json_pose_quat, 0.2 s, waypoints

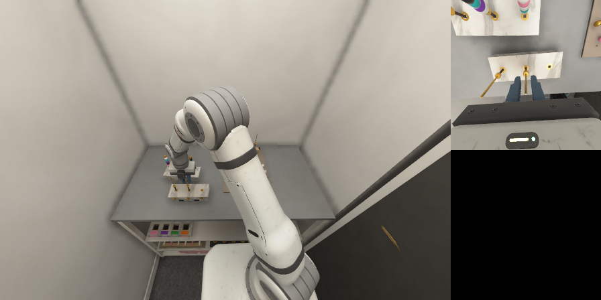R 453 331 987, 1 1 -100, 0 -100 -1, 20. Base. Camera 6 148 1617, 72 -2 -69, -3 -100 0
{"arm": {"position": [0.453, 0.331, 0.987], "rotation": [0.003, -1.000, 0.001, -0.003], "gripper": 0.020}, "base": [0.000, 0.000, 0.000]}

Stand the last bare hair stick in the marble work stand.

{"arm": {"position": [0.453, 0.331, 1.003]}}
